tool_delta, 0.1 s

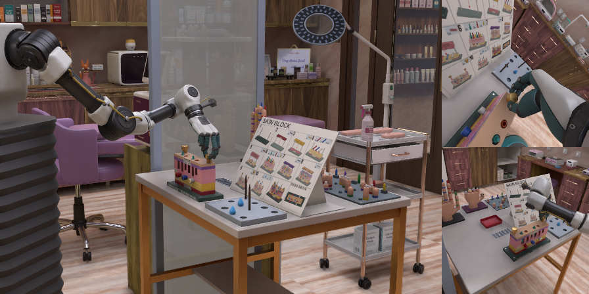R -40 431 2085, 0 100 1, 64 1 -77, 18, tips 15 28 124, 24 61 126, 6 62 125, -10 42 56, -22 41 51. Base. Camera 588, 0 19 98, 100 0 0

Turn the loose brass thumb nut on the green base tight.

R499499500499499531485t503520494i498489496m500491496r500500500l500500500 B500500500
